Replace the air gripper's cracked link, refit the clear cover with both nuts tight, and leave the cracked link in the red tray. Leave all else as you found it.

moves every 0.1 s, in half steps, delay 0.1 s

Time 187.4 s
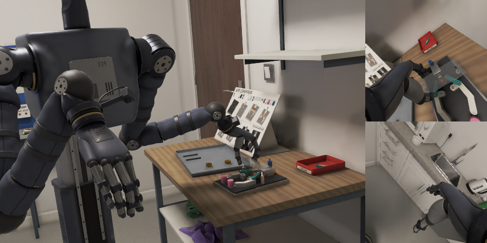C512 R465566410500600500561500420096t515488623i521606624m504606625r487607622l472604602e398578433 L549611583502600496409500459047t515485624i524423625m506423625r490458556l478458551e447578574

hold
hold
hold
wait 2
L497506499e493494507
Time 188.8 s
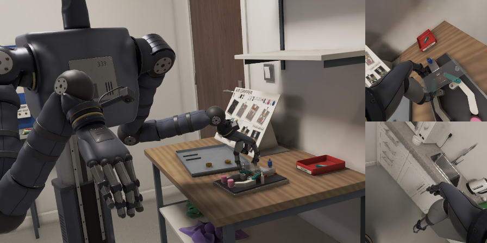C512 R465566410500600500561500420096t515488623i521606624m504606625r487607622l472604602e398578433 L549615583502600496409500459047t515485624i524423625m506423625r490458556l478458551e445575579

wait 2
L500506500e497496507
L500512500e496492512
L500514500e497490514
L500510500e497492514
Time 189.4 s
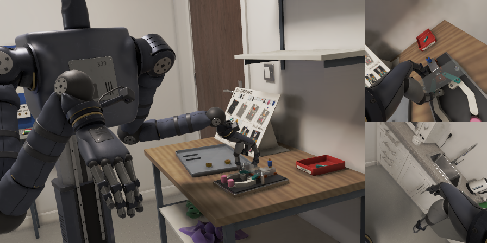C512 R465566410500600500561500420096t515488623i521606624m504606625r487607622l472604602e398578433 L549617583502600496409500459047t515485624i524423625m506423625r490458556l478458551e445574581

L500506500e498496508
Le498498504
hold
hold
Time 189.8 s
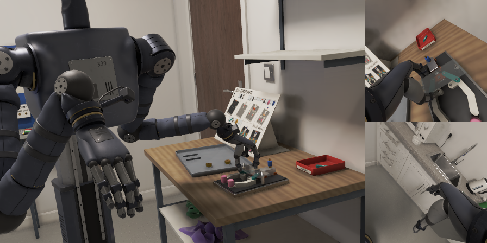C512 R465566410500600500561500420096t515488623i521606624m504606625r487607622l472604602e398578433 L549618583502600496409500459047t515485624i524423625m506423625r490458556l478458551e445573583

Lt501489499i500505500m500505499
Lt500499500i500500501m500501500
Lt500502500i500499500m500499500
Lt500503500i500498500m500497500
Lt500503500i500496499m500496500
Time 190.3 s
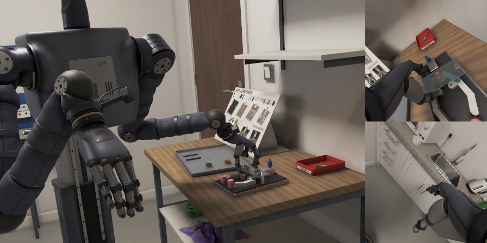C512 R465566410500600500561500420096t515488623i521606624m504606625r487607622l472604602e398578433 L549618583502600496409500459050t515487625i524422626m506422625r490458556l478458551e445573583

Lt500507500i500492500m500492500r500501502l500501501
Lt500507500i500491500m500492500r500503503l500502505
Li500494500m500494500r500501506l500501504
Lt500502500r500501504l501502504
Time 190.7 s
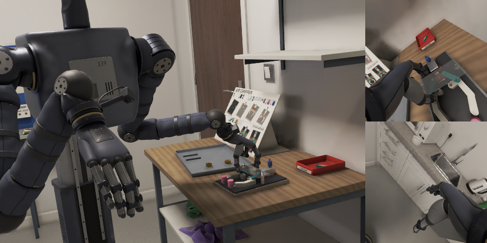C512 R465566410500600500561500420096t515488623i521606624m504606625r487607622l472604602e398578433 L549618583502600496409500459066t515494625i524413626m506413625r490460559l478460554e445573583

Lr500500503l501501504
Lr500500502l501501504
Lr500500502
Lr500500502
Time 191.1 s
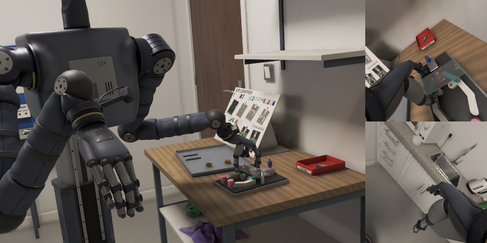C512 R465566410500600500561500420096t515488623i521606624m504606625r487607622l472604602e398578433 L549618583502600496409500459068t515495625i524412625m506412625r490460563l479461558e445573583

Lr500500502
Lr500500502
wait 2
L500492500e500494510
L500482500e501486523
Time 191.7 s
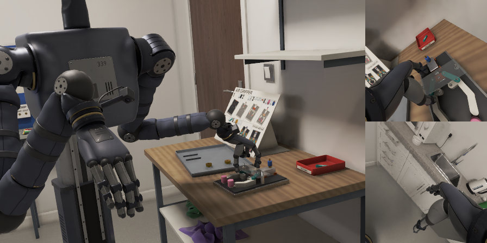C512 R465566410500600500561500420096t515488623i521606624m504606625r487607622l472604602e398578433 L549618583502600496409500459068t515495625i524412625m506412625r490460566l479461559e445573583

L500464500e503478537
L499450506500498500500t500497500i500504500m500504500e502478535
L491452533500488500500t500489500i500511500m500511500e496484522
L482462566501474502500t500497500i500501500m500503500e489486512
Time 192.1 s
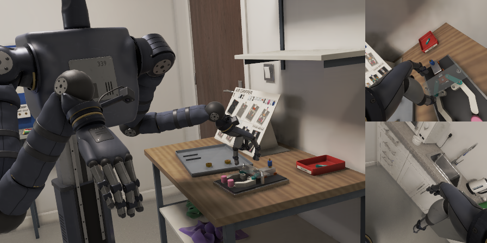C512 R465566410500600500561500420096t515488623i521606624m504606625r487607622l472604602e398578433 L548610584502600496410500457064t515494625i524414626m506414625r490460566l479461559e446569589

L475480592501464502500t500494500i500502500m500502500r500500499e485482513
L472494608503458501500t500499500i500504500m500503500r500499500e487482513
L471500614504456502500t500497500i500505500m500505500e491488508
L471500614502456503500t500496500i500504500r500500501
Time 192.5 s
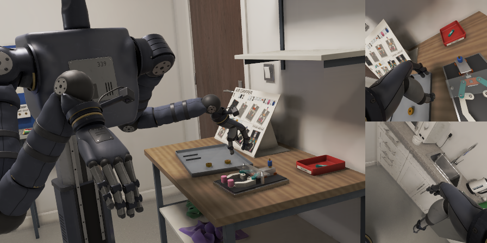C512 R465566410500600500561500420096t515488623i521606624m504606625r487607622l472604602e398578433 L542606608502600498427500431051t515487625i524421626m506421626r490460566l479461559e442565592

L471502611502458503500t500494499i499502499m500503499r499500500
L473506603504460502500t501486498i499507499m500506498r500500497l500499498
L481518576504470502500t500499500i500501500m500499500r500501500l500500501
L488532547501482502500t500504501i500498501m500498501r500500501l500500501
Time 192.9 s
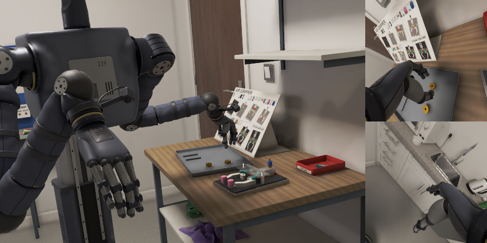C512 R465566410500600500561500420096t515488623i521606624m504606625r487607622l472604602e398578433 L537607628501600500448500415037t516478624i523426625m506426624r490460564l479461558e444565593

L494540523501490502500
L498538508t500503500
L500524500
hold
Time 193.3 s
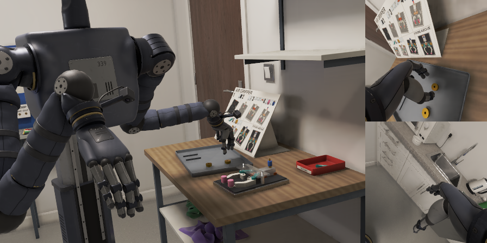C512 R465566410500600500561500420096t515488623i521606624m504606625r487607622l472604602e398578433 L536615632500600500454500411046t515484625i523423626m506423625r490460566l479461560e446567591

L500500500
hold
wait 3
L500518500t500496500i500502500m500502500
L498536501t500490499i500505499m500505499r500500498l500500498
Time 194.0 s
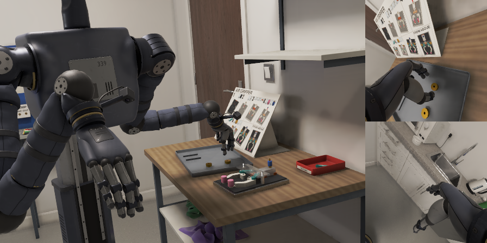C512 R465566410500600500561500420096t515488623i521606624m504606625r487607622l472604602e398578433 L536615633500600500453500412046t515484624i523423626m506423625r490460566l479461560e446568591

L496546501t500495499i500503499m500502499r500500499l501500500
L497542499t500498500i500504500m500504500r500500501
L500532500t500498501i500504501m500504501r500500501l500500501
L500522500t500498501
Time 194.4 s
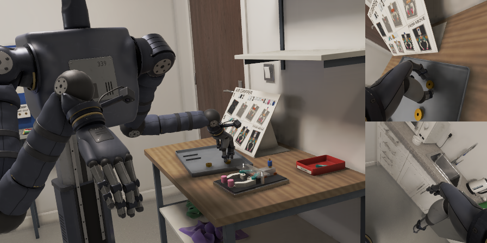C512 R465566410500600500561500420096t515488623i521606624m504606625r487607622l472604602e398578433 L536625633500600500453500412035t515478624i523427625m506427625r490460566l479461559e446570588

L500512500t500497500i500506500m500505500
Lt500495500i500507500m500506500
Li500507500m500506500
Lt500496500i500507500m500505500
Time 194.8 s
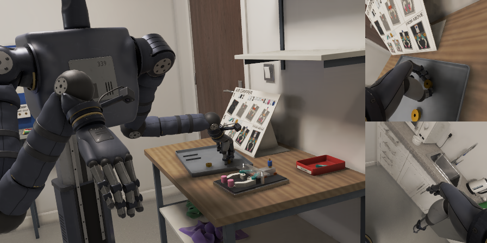C512 R465566410500600500561500420096t515488623i521606624m504606625r487607622l472604602e398578433 L536627633500600500453500411022t515472625i523436626m506435626r490460566l478461560e447571587

Lt500495500i500507500m500506500
Lt500497499i500503499m500502499
Lt501489497i499505498m500504498r500500498l501500498
Lt501482494i499507496m499507496r500500497
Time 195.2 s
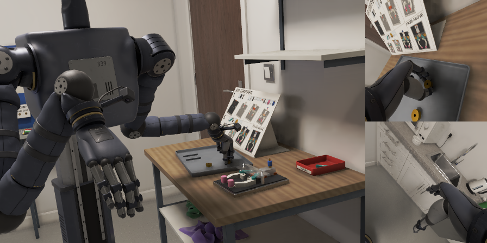C512 R465566410500600500561500420096t515488623i521606624m504606625r487607622l472604602e398578433 L536627633500600500453500411019t515473625i524439626m506437626r490460566l478461560e447571587

Lt501480494i499509497m499508496r500500497l501499497
Li499510497m499510496r500500497
Li498510497r500500497l501500497
Lr500500497l500500498
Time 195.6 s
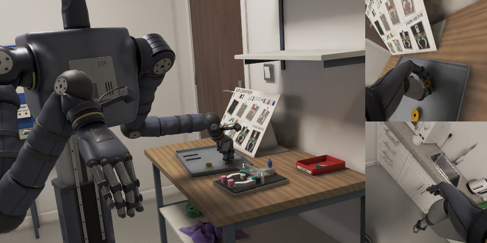C512 R465566410500600500561500420096t515488623i521606624m504606625r487607622l472604602e398578433 L536627633500600500453500411017t515470624i524440626m505437625r490460562l479460556e447571587

L500496500t502486496i498508497m501507497r500500497l500500498
L500486500t501487497i499507498m501506498r500499497l500500498e494492509
L500474500l500499498
L500462500r500499498l500499498
